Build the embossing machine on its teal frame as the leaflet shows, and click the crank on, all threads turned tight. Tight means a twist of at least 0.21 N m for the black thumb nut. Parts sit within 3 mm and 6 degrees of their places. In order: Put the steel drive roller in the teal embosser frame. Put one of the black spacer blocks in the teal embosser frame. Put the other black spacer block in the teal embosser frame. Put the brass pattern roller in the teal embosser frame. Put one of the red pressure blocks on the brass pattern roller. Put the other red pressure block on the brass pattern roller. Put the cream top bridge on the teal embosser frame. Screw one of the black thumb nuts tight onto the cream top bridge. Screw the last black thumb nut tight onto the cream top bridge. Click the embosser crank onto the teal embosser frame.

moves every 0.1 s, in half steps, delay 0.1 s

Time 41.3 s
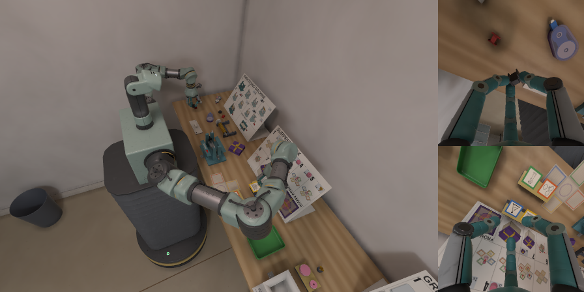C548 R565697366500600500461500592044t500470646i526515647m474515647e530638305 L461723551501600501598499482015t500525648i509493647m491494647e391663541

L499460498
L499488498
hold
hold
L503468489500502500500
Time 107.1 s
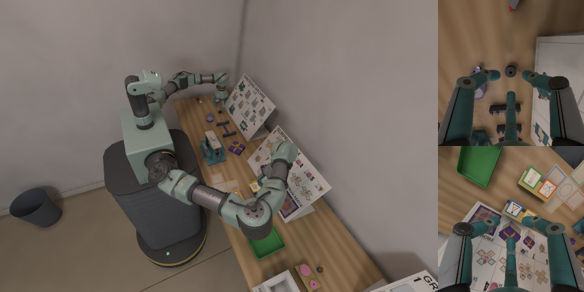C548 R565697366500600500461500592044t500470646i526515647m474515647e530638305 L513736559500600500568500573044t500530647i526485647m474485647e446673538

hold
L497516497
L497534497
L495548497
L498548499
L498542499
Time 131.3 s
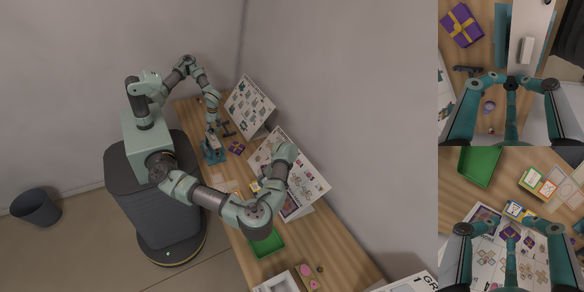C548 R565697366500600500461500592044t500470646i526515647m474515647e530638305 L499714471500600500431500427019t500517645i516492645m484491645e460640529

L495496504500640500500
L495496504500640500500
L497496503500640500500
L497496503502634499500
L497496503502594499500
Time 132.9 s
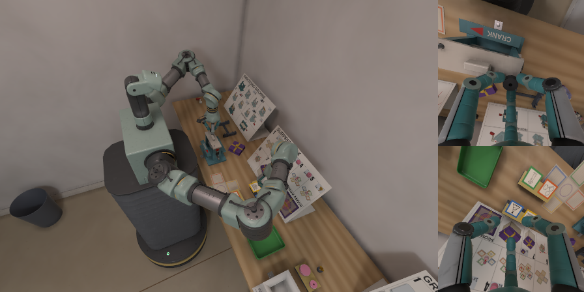C548 R565697366500600500461500592044t500470646i526515647m474515647e530638305 L499713472500600501406500534025t500520645i519490646m481490646e460635527

L496498501499362498500t500501499i500499499
L496498501499360498500t500501500i502498500m498499500e500518506
L496498501499360498500t500502501
L498498501499360498500
L498498499498360499500t500502501m499499500
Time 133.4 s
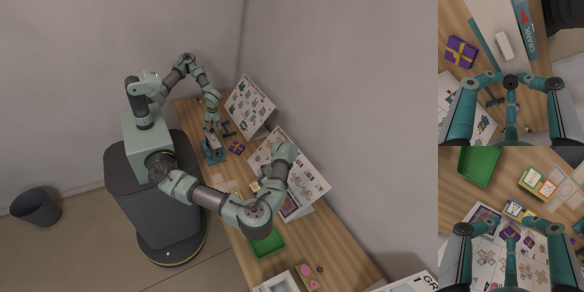C548 R565697366500600500461500592044t500470646i526515647m474515647e530638305 L499713472501600501426501433031t500523646i521488646m479488646e460640529

L498498499498360499500i501499500m499499500
L496500501498360499500t500502500i501499501
L496498501500360500500
L496498501500360500500t500501500
L498498499500360500500
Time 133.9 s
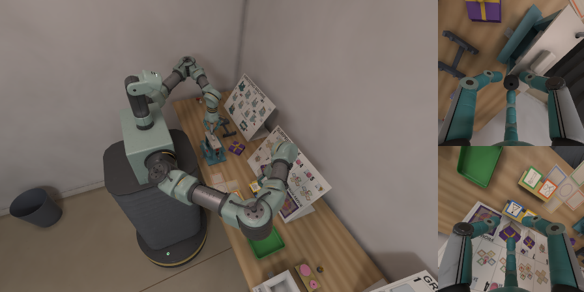C548 R565697366500600500461500592044t500470646i526515647m474515647e530638305 L499714472501600500509500400035t500526646i522487646m478487646e460645530

L498498499499360498500
L498498501499360498500
L498498501499360498500
L496498501500360500500
L496498501500360500500
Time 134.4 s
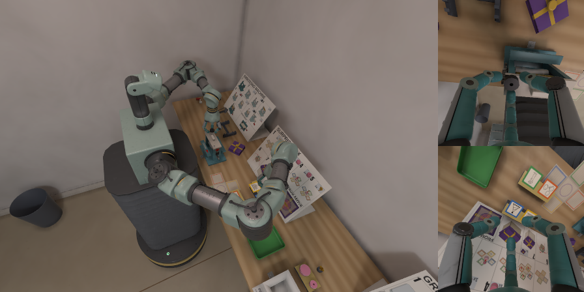C548 R565697366500600500461500592044t500470646i526515647m474515647e530638305 L499713472501600500591499457035t500526646i522487647m478487646e461651531

L496498501500360500500
L498498501499360498500
L498498499499360498500
L498498499499360498500
L498498499499360498500
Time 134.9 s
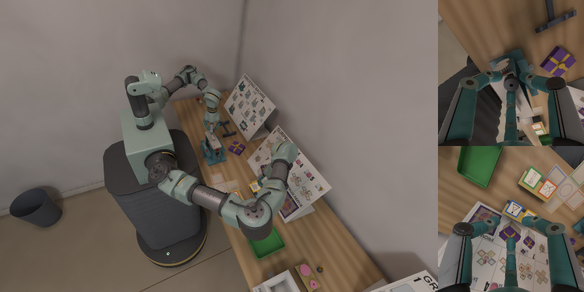C548 R565697366500600500461500592044t500470646i526515647m474515647e530638305 L499713472501600500576499565035t500526646i522487647m478487646e461659531

L498498501500360500500
L498498501498360501500
L498498501498360501500
L498498499499360498500
L498498499499368498500
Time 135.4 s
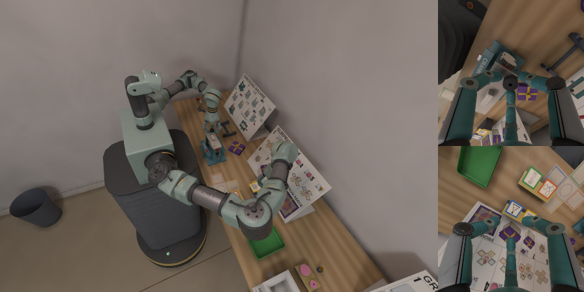C548 R565697366500600500461500592044t500470646i526515647m474515647e530638305 L499713472500600500493500600035t500526646i522487647m478487646e462666531

L496498499499406498500
L496498501500450500500
hold
hold
hold
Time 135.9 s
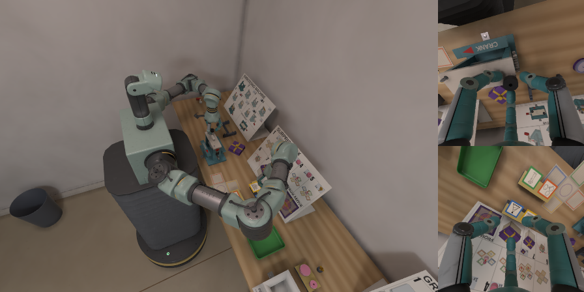C548 R565697366500600500461500592044t500470646i526515647m474515647e530638305 L499713472500600501436500577035t500526646i522487647m478487646e463671530

L498498501500502500500t500496500i496503500m504502500
hold
L498498501500504500500t500496500i495503500m504502500
L498498501500514500500t500496500i495502500m504502500
L498498501500552500500t500496500i496502500m504502500
L496498501500594500500t500498500i498501499m501500500
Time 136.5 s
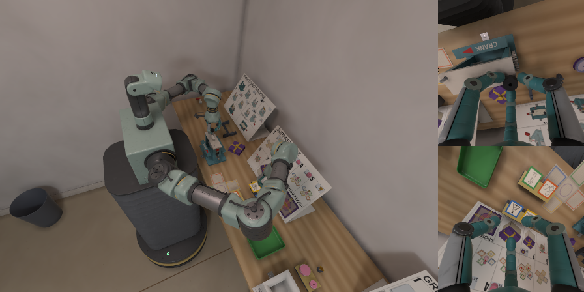C548 R565697366500600500461500592044t500470646i526515647m474515647e530638305 L499714472500600501438500579026t500521646i518490647m482489647e463671530

L496498501500624500500t500493496i488508493m511506494
L496498501500636500500t500482490i475516483m525514484
L496498501500640500500t500476486i469520476m531518477
L496496501500640500500t500473483i466523470m535520471
L496496501500640500500m535520471
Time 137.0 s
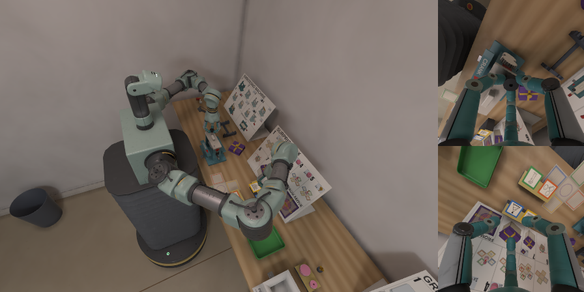C548 R565697366500600500461500592044t500470646i526515647m474515647e530638305 L499714472500600500527500596020t500518645i514489646m484491646e462662531

L498496501502640499500
L498496501502640499500t500472482i468523471m535519471
L498496501502640499500
L496496501500640500500
L496496501501640502500
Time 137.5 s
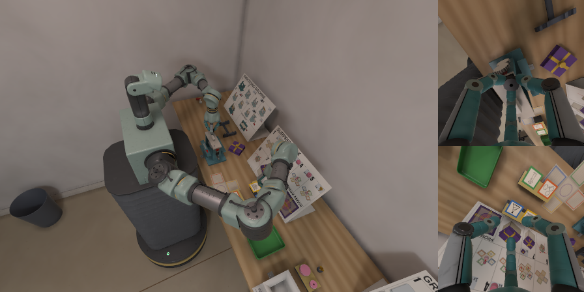C548 R565697366500600500461500592044t500470646i526515647m474515647e530638305 L499714472501600501596499526019t500518645i514489646m484491645e461655531

L496496501501640502500
L496496501501640502500i468524471
L496496501500640500500
L496496501500640500500
L496496501500642500500
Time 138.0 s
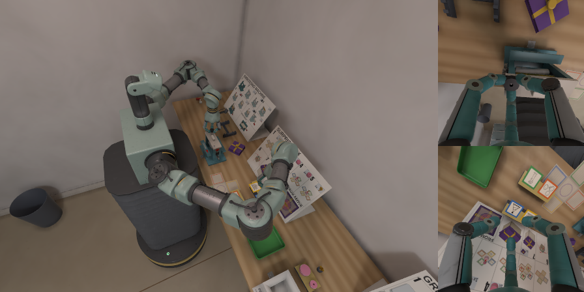C548 R565697366500600500461500592044t500470646i526515647m474515647e530638305 L499714472500600500579500438019t500518645i514490646m484491645e461649530

L496496501500642500500
L496496501500640500500
L496496501502640499500
L496496501502640499500i468524471m534519472
L496496501502640501500
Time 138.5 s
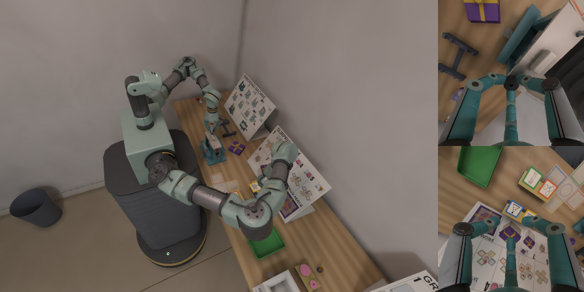C548 R565697366500600500461500592044t500470646i526515647m474515647e530638305 L499714472501600500476500403019t500518645i514490646m485491645e460642529

L496496501501640502500
L496496501501640502500
L496496501500640500500
L494496502500640500500
L494496502502640499500
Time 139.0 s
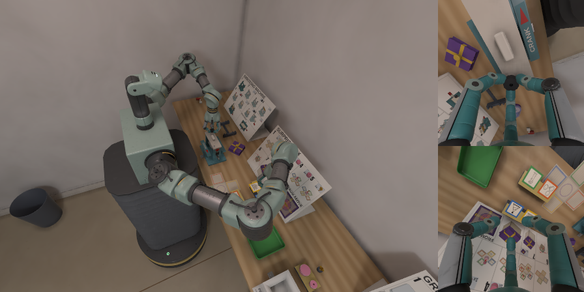C548 R565697366500600500461500592044t500470646i526515647m474515647e530638305 L499714472501600500404501471019t500518645i515491646m485491645e460637528

L494498502502634499500
L494498502502596499500
Li467525470m533521472
hold
L496496501501502502500
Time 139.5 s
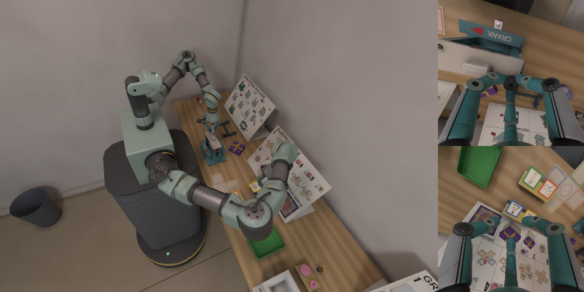C548 R565697366500600500461500592044t500470646i526515647m474515647e530638305 L499714472501600500409501541019t500518645i515491646m485490645e460635527

hold
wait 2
Lt500478488i473519480m526517481
L494496502500496500500t500492497i490508495m510506495
L494496502500494500500t500501500i501500500m499500500
L494498502500484500500t500502500i501499500m499499500
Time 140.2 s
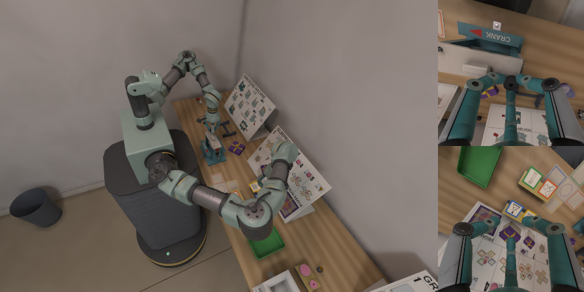C548 R565697366500600500461500592044t500470646i526515647m474515647e530638305 L499714472500600500409500542021t500518645i516490647m484490646e460634527

L496498501499448498500t500503499i502499499m498499499
L496498501499404498500t500503499i502499499m498499499
L496498501499372498500t500502500e501516504
L498500501500360500500
L498498501500356500500
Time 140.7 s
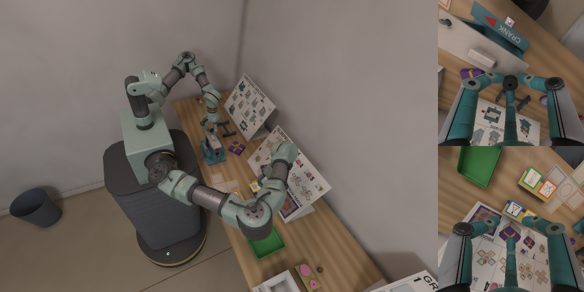C548 R565697366500600500461500592044t500470646i526515647m474515647e530638305 L499714472501600500401501488028t500522645i519488646m481488645e460637528

L498498501500356500500
L498498501499356498500t500501500i502499500m498500500
L498498501499356498500t500502501m497500501
L496498501499356498500t500503501i502499501m497499501
L496498501499356498500i502500501
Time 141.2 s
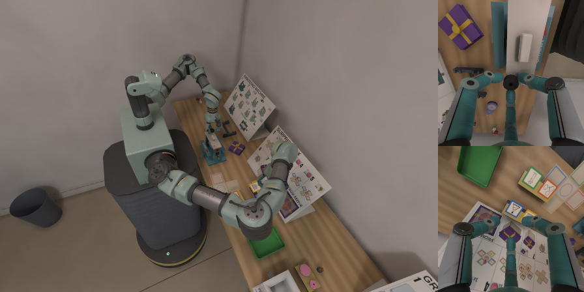C548 R565697366500600500461500592044t500470646i526515647m474515647e530638305 L499714472500600501453501412031t500523645i521487646m480488645e460641529

L498498501499356498500
L498498501499356498500
L498498501499356498500
L498498501499358498500
L498498499499358498500
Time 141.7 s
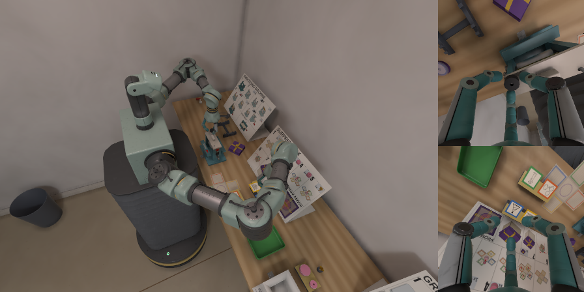C548 R565697366500600500461500592044t500470646i526515647m474515647e530638305 L499714472501600501554500416035t500525646i522487647m478487646e460647530

L498498499498358499500
L496498499498356501500
L496498501498356501500
L496498501500356500500
L498498501499356498500
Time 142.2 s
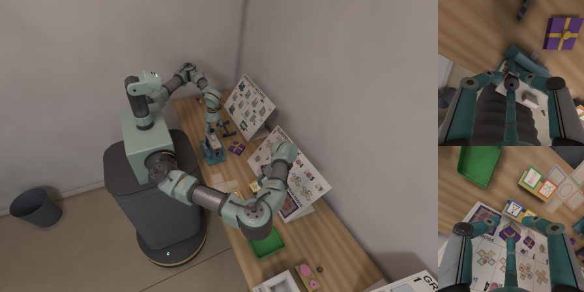C548 R565697366500600500461500592044t500470646i526515647m474515647e530638305 L499714472500600500600500506035t500525646i522487647m478487646e461654531

L498498499499356498500
L498498499500356500500
L498500501500356500500
L498498501500364500500
L498498501499404498500
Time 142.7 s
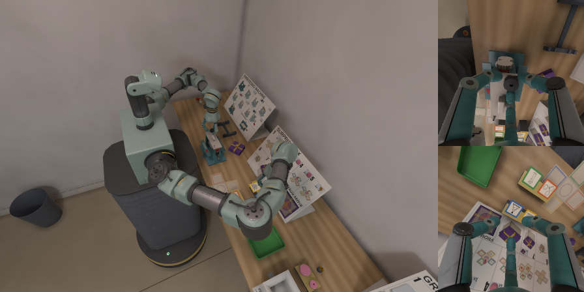C548 R565697366500600500461500592044t500470646i526515647m474515647e530638305 L499714472501600500533499594035t500525646i522487647m478487646e462664531

L496498499500450500500
hold
hold
L498498501
Lt500497501i496502500m503502501
L498498501500502500500t500496501i495502500
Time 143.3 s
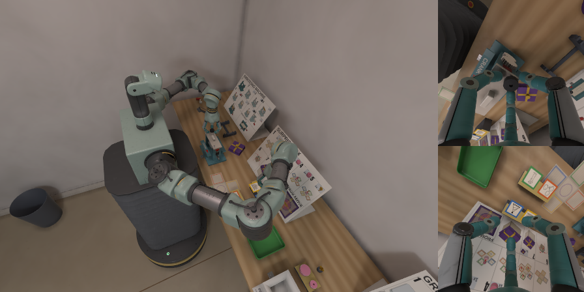C548 R565697366500600500461500592044t500470646i526515647m474515647e530638305 L499714472500600501501499600035t500525646i522487647m478487646e462665531

Lt500496500i495503500m504503500
L498498501500504500500t500494500i495503500m505503500
L498498501500514500500t500495499i495503498m506504498
L498498501500552500500t500486494i482510490m518511490
L496498499500594500500t500476486i470517478m530517478
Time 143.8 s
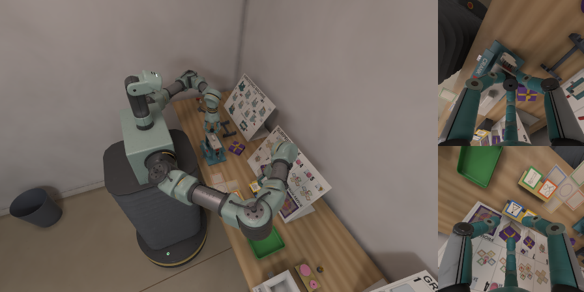C548 R565697366500600500461500592044t500470646i526515647m474515647e530638305 L499714472500600501504499600024t500519647i517490647m482490647e462665530

L496498501500628500500t500476485i470518477m531517477
L496496499500640500500t500478487i473517480m530515479
L496496499500642500500t500478487i473518479m531514479
L496496499500642500500t500476486i472520477m534514476
L496496499500642500500t500475485i471521476m535514475
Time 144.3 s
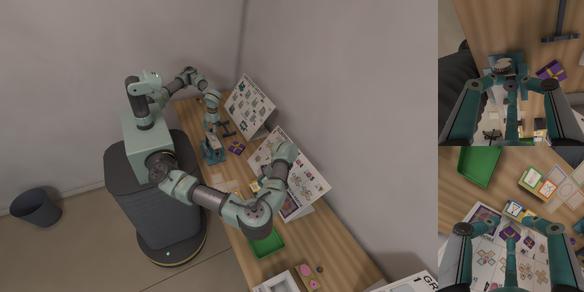C548 R565697366500600500461500592044t500470646i526515647m474515647e530638305 L499714472501600500584499555020t500517645i514490646m482493646e461657531

L496496499500642500500
L494496500501642502500
L494496502502644501500
L494496502502644499500m534513476
L494496502500640500500
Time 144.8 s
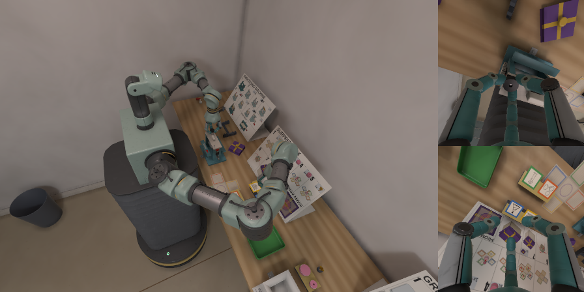C548 R565697366500600500461500592044t500470646i526515647m474515647e530638305 L499714472500600500593500464019t500518645i515490646m483493646e461651531

L494496502500622500500
L494496502501602502500i471521476m535512476
L495496504501588502500
L495496504501582502500
L495496504500580500500
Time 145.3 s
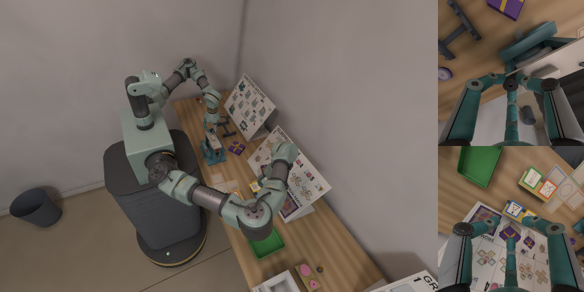C548 R565697366500600500461500592044t500470646i526515647m474515647e530638305 L499714471500600500526500403019t500518646i515491646m484493646e461645530

L497496503500580500500m534511476
L497496503500580500500
L497496503500582500500
L497494503502582499500
L497496503502582499500
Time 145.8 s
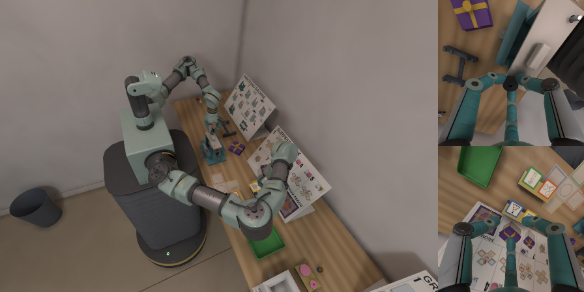C548 R565697366500600500461500592044t500470646i526515647m474515647e530638305 L499714471500600500473500404019t500517645i515491646m484493646e460643529

L497496503502580499500i471522476m535510476
L497496503500580500500
L497494503500582500500
L497494503500582500500i473525476m536507476
L497494503500582500500
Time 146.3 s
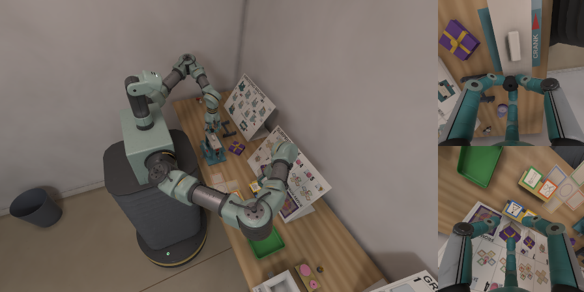C548 R565697366500600500461500592044t500470646i526515647m474515647e530638305 L499714472501600500420501440019t500517645i513487646m483496645e460639528

L499494502500578500500t500477486i475529476m537504477
L499494502502556499500i477531476m537501477
hold
Lt499477487i479534476m537498478
L499494502500504500500
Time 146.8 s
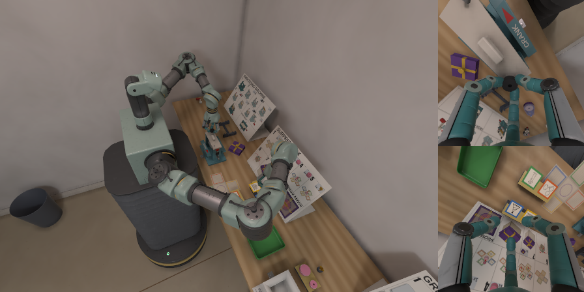C548 R565697366500600500461500592044t500470646i526515647m474515647e530638305 L499714472500600500403500477019t500516645i512484645m482498645e460638528

Lt499478487i480535475m538496478
hold
Lt499483491i482529482m531497485
Lt500494497i493508496m511501496
L499496502499500498500t500501500i500499500m499500500
L499496502t500502500i502499500m498499500
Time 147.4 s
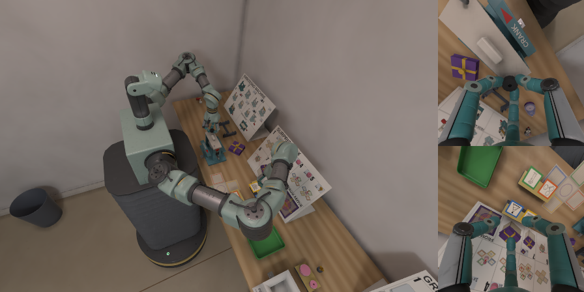C548 R565697366500600500461500592044t500470646i526515647m474515647e530638305 L499714472500600500402500478021t500517645i512484646m482498646e460638528

L499496502500496500500t500503500i503499500m498498500
L498494501502496499500t500503500i504499500m497497500
L498488501502494499500t500510500i510499500m493491500
L499460498500494500500t500509501i510501501m494490501e496472493
L504434499500484500500i508502501m496492501
